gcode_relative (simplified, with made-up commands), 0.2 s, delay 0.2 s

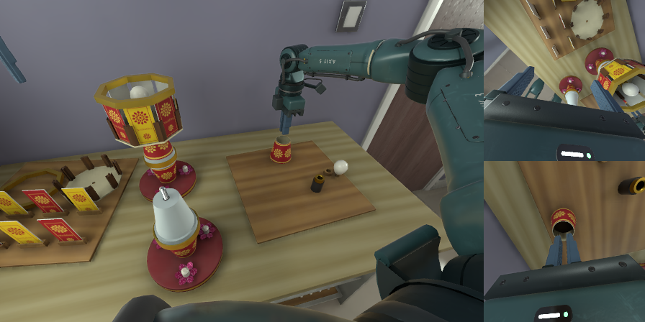R 567 -383 125, -1 0 -100, -98 18 1, 10. L 523 211 373, 0 0 -100, 50 -86 0, 110. Base. Head -24 41. Camera 107 -34 483, 69 -30 -66, -40 -92 0

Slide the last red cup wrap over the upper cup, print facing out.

T1 G91 G1 X-0.2 Y-0.1 Z-0.6 A-0.1 B-0.2 C0.0 S10.1
